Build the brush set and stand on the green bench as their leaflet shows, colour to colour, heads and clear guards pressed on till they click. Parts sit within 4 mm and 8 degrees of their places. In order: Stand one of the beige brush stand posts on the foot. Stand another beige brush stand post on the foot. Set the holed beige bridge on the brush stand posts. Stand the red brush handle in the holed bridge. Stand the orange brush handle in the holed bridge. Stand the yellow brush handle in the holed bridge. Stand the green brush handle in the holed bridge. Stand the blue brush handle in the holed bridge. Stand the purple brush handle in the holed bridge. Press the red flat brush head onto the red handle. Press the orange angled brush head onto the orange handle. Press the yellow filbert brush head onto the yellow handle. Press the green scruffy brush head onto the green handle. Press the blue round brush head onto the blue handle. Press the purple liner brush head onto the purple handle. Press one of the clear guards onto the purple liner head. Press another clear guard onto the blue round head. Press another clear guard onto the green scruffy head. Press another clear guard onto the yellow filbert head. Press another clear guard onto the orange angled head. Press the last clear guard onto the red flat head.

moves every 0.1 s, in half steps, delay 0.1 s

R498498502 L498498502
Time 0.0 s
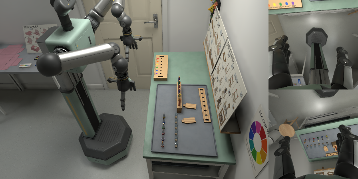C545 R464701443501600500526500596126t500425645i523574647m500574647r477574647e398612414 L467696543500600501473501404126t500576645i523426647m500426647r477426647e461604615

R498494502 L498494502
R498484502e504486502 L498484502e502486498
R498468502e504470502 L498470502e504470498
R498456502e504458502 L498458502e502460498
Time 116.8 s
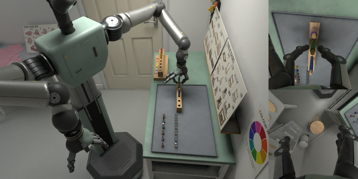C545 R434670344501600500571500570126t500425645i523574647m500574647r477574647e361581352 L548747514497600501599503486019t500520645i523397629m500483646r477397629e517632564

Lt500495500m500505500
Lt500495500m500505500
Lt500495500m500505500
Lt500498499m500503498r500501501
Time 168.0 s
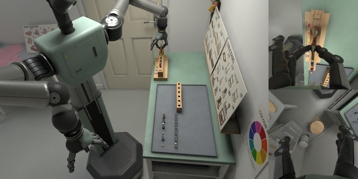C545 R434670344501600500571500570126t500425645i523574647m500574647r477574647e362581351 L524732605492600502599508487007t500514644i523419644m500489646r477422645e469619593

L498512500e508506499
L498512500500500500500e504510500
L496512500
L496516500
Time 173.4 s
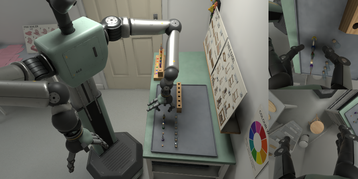C545 R434670344501600500571500570126t500425645i523574647m500574647r477574647e361582352 L516755460492600501599508487047t500533645i523398629m500468647r477397629e536643520

L500498502
hold
hold
hold
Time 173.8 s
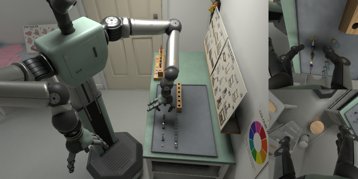C545 R434670344501600500571500570126t500425645i523574647m500574647r477574647e361582352 L516755460492600501599508487047t500533645i523398629m500468647r477397629e535643520

hold
L498514500500502500500t500496500m500504500
L496528500502502500500t500495500m500506500
L496544500t500495500
L496552500t500494500m500506500
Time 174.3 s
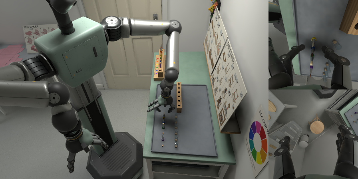C545 R434670343501600500571500570126t500425645i523574647m500574647r477574647e361582352 L516759460492600502599508486040t500530645i523398629m500472647r477397629e535646518

L496546502t500494500m500506500
L498532502t500494500m500506500
L498518502t500494500m500506500
Lt500494500m500506500
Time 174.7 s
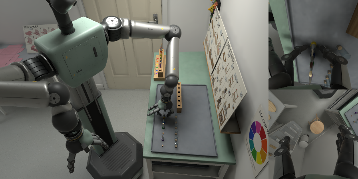C545 R434670343501600500571500570126t500425645i523574647m500574647r477574647e361582352 L516768460492600502599508486027t500524645i523398629m500479647r477397629e534650515

Lt500494500m500506500
Lt500494500m500506500
Lt500494500m500506500
L500498502t500494500m500506500
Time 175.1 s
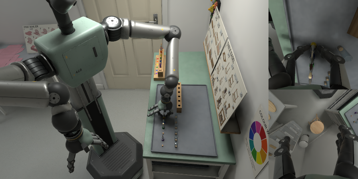C545 R434670343501600500571500570126t500425645i523574647m500574647r477574647e361582352 L515769460492600502599508486014t500517645i523398629m500485647r477397629e534650515

Lt500499499m500502499
Lt500492497i500502502m500514494r500503502
Lt500484492i500506505m500525486r500506505
Lt500478489i500506505m500532481r500506505
